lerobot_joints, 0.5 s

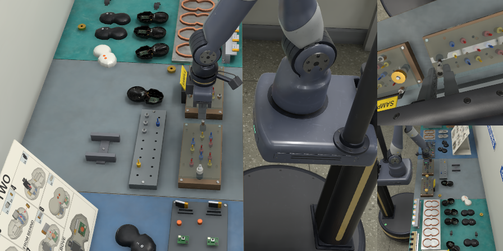R joints -12 24 126 0 29 13, 319 55 896, 1 0 -100, 2 100 0, 14. Torso joints 528. Base. Camera 313 1020 1902, 3 -67 -74, -100 -5 0
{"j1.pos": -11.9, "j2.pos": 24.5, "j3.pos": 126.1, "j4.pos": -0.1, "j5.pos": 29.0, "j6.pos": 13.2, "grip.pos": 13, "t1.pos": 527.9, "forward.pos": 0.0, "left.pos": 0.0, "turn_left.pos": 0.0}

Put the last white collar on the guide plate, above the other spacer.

{"j1.pos": -11.9, "j2.pos": 24.7, "j3.pos": 126.8, "j4.pos": 0.0, "j5.pos": 28.1, "j6.pos": 13.1, "grip.pos": 0, "t1.pos": 527.9, "forward.pos": 0.0, "left.pos": 0.0, "turn_left.pos": 0.0}
